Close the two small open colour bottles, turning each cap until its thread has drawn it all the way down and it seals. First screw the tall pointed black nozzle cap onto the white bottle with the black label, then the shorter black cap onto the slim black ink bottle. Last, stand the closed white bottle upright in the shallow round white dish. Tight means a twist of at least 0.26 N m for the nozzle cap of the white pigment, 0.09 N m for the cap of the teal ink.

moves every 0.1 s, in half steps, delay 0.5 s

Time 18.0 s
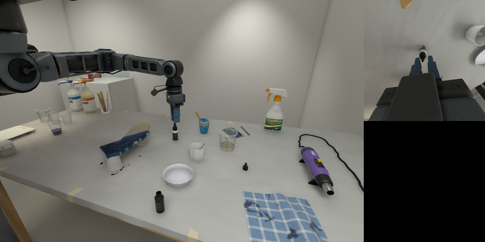C521 R492573434500600500552500415024e413504469

R585512418500402500500e589510428
R583518419500402500500e582514423
R582522421500404500500e579518418
R583530419500402500500e575524408
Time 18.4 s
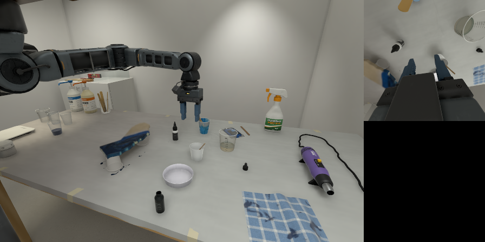C521 R511569417499600500596501472060e434503457

R582536423501402499500e569526405
R576550429501402499500
R566552436501408499500
R544554457500428497500
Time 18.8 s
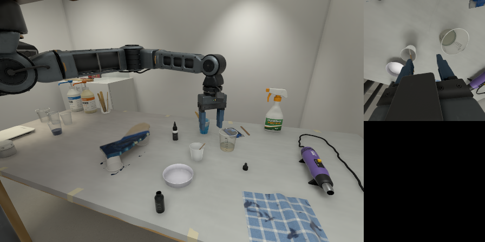C521 R530573400499600500589501546062e454506439

R523542481500452497500
R506524494501476499500
hold
R499496499
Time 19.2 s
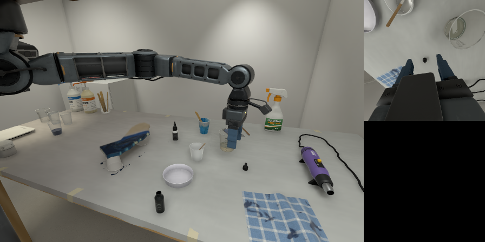C521 R547583383498600500534501594062e468513416

R500496500499500499500
R500498500499500499472
R500512503
R501526501
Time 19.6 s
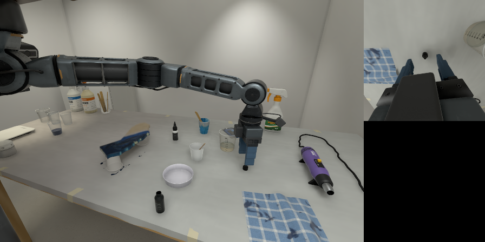C521 R552591378499600500503500600062e470517411

R503534500
R503532500
R500526500
R497518500499500499460
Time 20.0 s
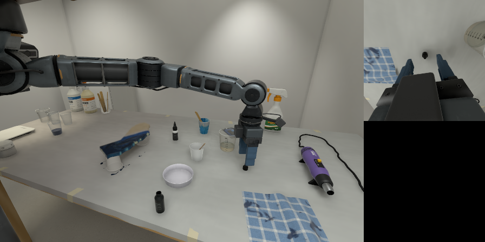C521 R552591379500600500503500600062e470518411

R497506500499500499464
R497498500
R499496499
hold
